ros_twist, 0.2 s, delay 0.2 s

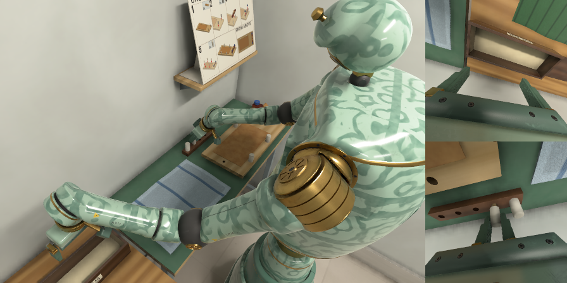R 558 -217 61, 52 -5 -85, 9 100 0, 20. L 530 419 179, 26 -1 -97, 0 100 -1, 110. Base. Camera 67 578 882, 33 -67 -67, -87 -49 6

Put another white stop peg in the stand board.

right_twist: {linear: {x: -0.131, y: -0.102, z: 0.051}, angular: {x: 0.01, y: -0.02, z: 0.00}}
right_gripper: {position: 0.000}
left_twist: {linear: {x: 0.000, y: 0.000, z: 0.000}, angular: {x: 0.00, y: 0.00, z: 0.00}}
left_gripper: {position: 0.110}
cmd_vel: {linear: {x: 0.000, y: 0.000}, angular: {z: 0.00}}
